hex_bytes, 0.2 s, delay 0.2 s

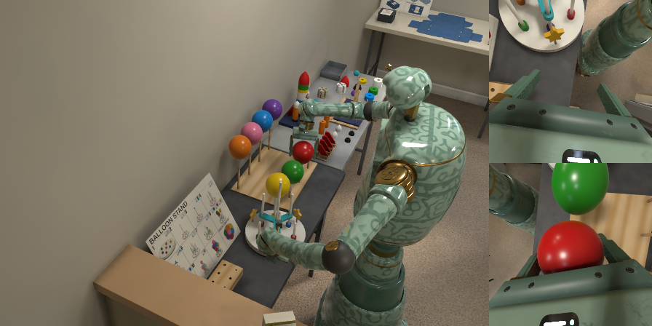R 310 1317 1723, -7 90 -44, -99 -1 13, 96. L 178 1355 1160, 24 87 43, 87 0 -49, 110. Base. Camera 1497, 2 62 78, 100 -4 0

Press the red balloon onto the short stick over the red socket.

9FC7337937A68038C93A3800800800800800800003800800800
